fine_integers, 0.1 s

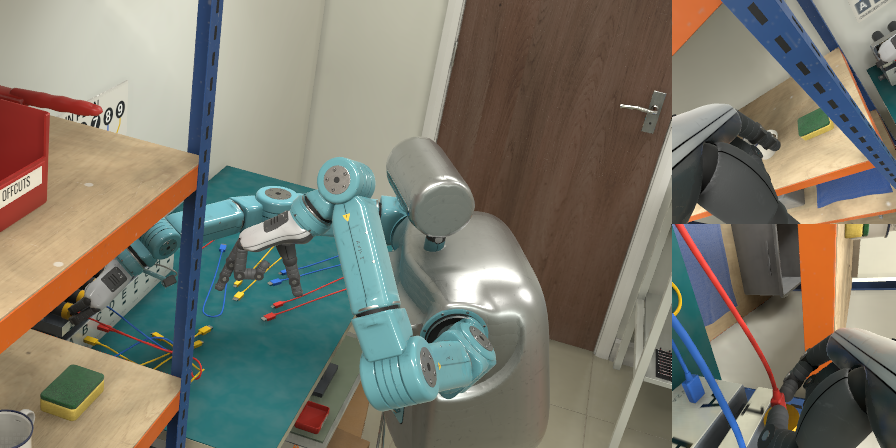R 798 -27 913, 63 -22 -74, 33 94 0, 2, tips 19 35 106, 20 57 108, 7 45 63. L 475 300 1210, 0 0 -100, -100 0 0, 72, tips 15 12 123, 16 -105 124, 6 -44 74. Base. Camera 565 1471 1938, -14 -88 -46, -99 9 14
79775,-2734,91254,4049,23753,-1586,157,1936,3469,10593,1959,5730,10792,663,4521,6267,47513,29959,121000,-22212,22214,-29,7188,1521,1230,12299,1554,-10536,12380,610,-4381,7432,0,0,0

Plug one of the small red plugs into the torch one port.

79750,-2952,91056,4027,23816,-1635,404,1936,3214,10594,1856,5883,10787,666,4475,6232,47519,29923,121012,-22210,22211,-26,7199,1517,1199,12309,1587,-10566,12422,613,-4380,7420,-14,14,-1
